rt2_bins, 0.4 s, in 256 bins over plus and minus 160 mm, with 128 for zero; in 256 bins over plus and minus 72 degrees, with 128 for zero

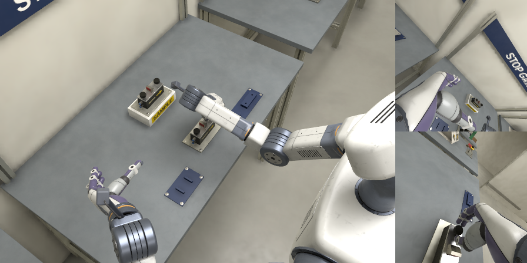R 604 -317 79, -1 0 -100, -18 -98 0, 26, tips 11 26 124, 24 66 125, 6 68 126, -10 43 56, -22 42 51. L 555 182 442, 40 -88 -25, -79 -47 39, 96, tips 15 12 123, 21 -106 124, 4 -106 125, -13 -107 122, -28 -104 102. Camera 168 422 1175, 32 -48 -82, -84 -55 0

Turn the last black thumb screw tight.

0 129 128 128 128 128 215 183 130 128 128 128 129 129 128 128 128 128 127 135 128 127 132 128 128 128 128 128 128 0 128 128 128 128 128 128 128 128 128 128 128 128 128 128 128
